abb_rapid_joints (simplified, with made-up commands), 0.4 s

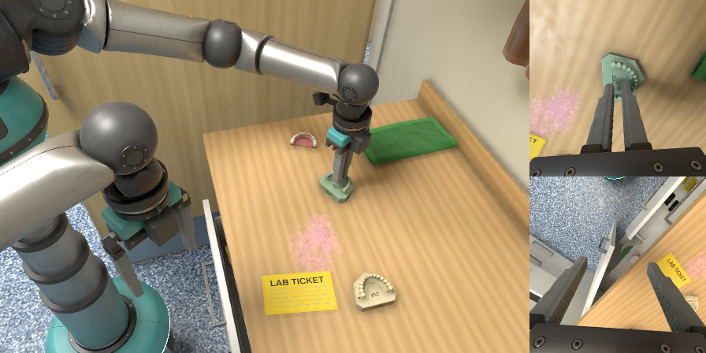R joints 90 8 -80 86 -91 100 -102, 397 59 203, 0 0 -100, 0 100 0, 80. L joints 45 58 -34 63 63 -93 -13, 418 479 53, 0 1 -100, 11 99 1, 9. Torso joints 339. Camera 693 -71 700, -45 51 -74, 75 66 0
T_ROB_R: MoveAbsJ [89.6,8.2,-79.6,86.0,-91.2,100.3,-102.2], v10, fine, tool0;
T_ROB_R: g_MoveTo 80.0;
T_ROB_L: MoveAbsJ [45.3,58.2,-34.4,62.7,63.1,-93.1,-13.3], v10, fine, tool0;
T_ROB_L: g_MoveTo 9.3;
Set_torso [339.0];

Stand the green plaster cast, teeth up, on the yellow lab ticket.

T_ROB_R: MoveAbsJ [89.6,8.2,-79.6,86.0,-91.2,100.2,-102.3], v10, fine, tool0;
T_ROB_L: MoveAbsJ [45.1,58.0,-34.9,59.7,63.1,-91.1,-20.4], v40, fine, tool0;
T_ROB_L: g_MoveTo 67.3;
